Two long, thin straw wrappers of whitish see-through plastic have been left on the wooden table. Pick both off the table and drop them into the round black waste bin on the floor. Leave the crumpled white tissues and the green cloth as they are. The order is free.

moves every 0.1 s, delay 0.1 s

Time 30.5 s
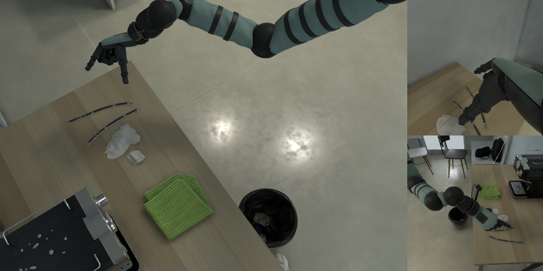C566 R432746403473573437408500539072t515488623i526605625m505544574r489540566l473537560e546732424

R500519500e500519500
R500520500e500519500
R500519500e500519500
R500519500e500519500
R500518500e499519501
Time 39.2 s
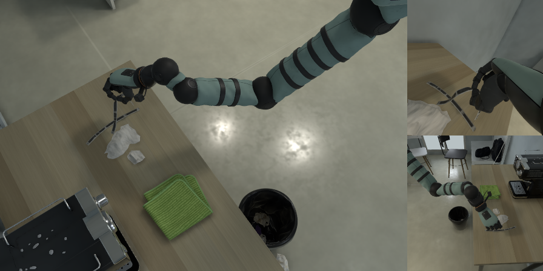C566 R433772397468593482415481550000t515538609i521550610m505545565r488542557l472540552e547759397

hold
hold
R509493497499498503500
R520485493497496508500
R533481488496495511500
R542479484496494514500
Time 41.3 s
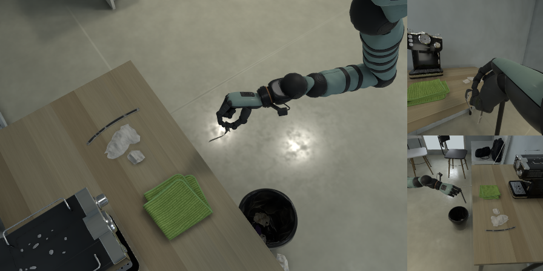C566 R518770372450568447414453520000t515538609i521550610m505545565r488542557l472540552e643767424

R534538487499492495500
R529541488499492495500
R525543486498493494500
R521545485498493494500
R517548485498493495500
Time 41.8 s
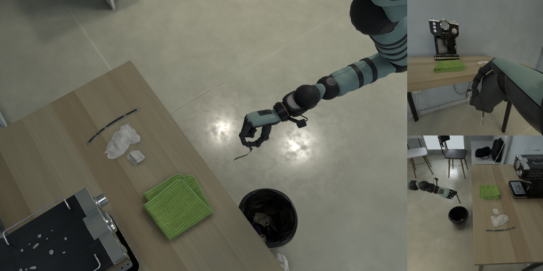C566 R538794364467571438407463507000t515538609i521550610m505545565r488542557l472540552e653759433

R514548484498493496500
R512548484498494496500
R511549484499494495500
R509549485500494496500
R509549483500494496500
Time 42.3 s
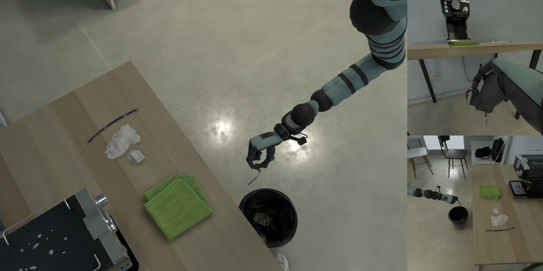C566 R546821356481571432404471496000t515538609i521550610m505545565r488542557l472540552e643764436

R510549484500494496500
R511549485500494496500
R512549486501493496500
R514548488501493496500
R516549490501493495500
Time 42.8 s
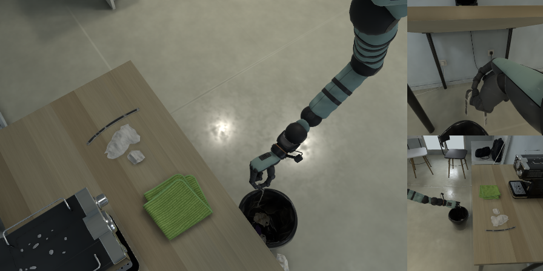C566 R553849347494572431404478484000t515538609i521550610m505545565r488542557l472540552e630771431

R517549492502494494500
R516548492502494494500
R515546494502495494500
R513544494502496493500
R512539495503496494500
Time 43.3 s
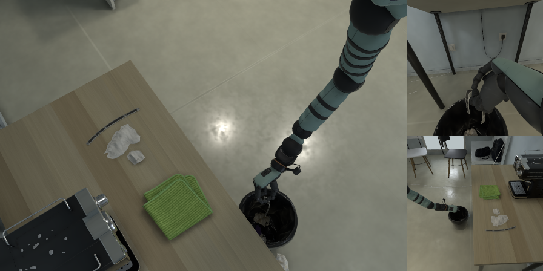C566 R562876343510573433404489474000t515538609i521550610m505545565r488542557l472540552e614777418

R509533495503497495500
R510529496504497495500
R509523497504497495500
R507517497504497496500
Re487499487
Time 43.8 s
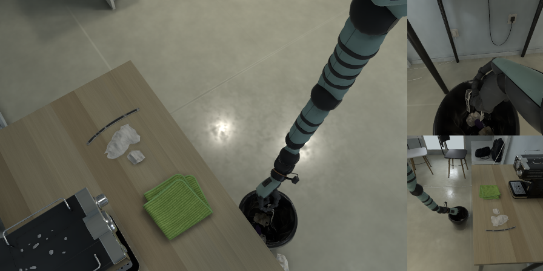C566 R568891341519575437405498468000t515538609i521550610m505545565r488542557l472540552e598778405

hold
hold
R501501501
hold
hold
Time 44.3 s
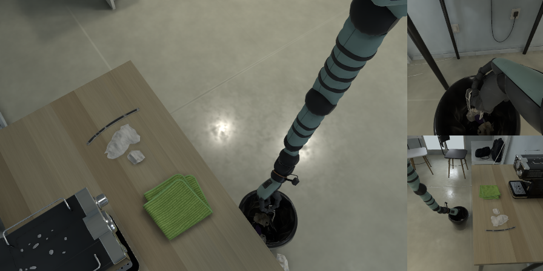C566 R569893341521576439406500467000t515538609i521550610m505545565r488542557l472540552e594777401

hold
hold
hold
hold
hold
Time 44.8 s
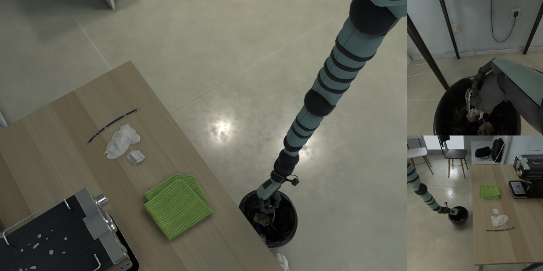C566 R569893340522576439406500467000t515538609i521550610m505545565r488542557l472540552e594777401

hold
Rt501504498i500497498r500500501l500500501
Rt501498499i501505499m500499504r500499504l500499503
Rt500491500i501513500m500498508r500499505l501498506
Rt500488501i501515500m500499508r500499506l501498506
Rt500491501m500500506r500499505
Rt500496500l500500502
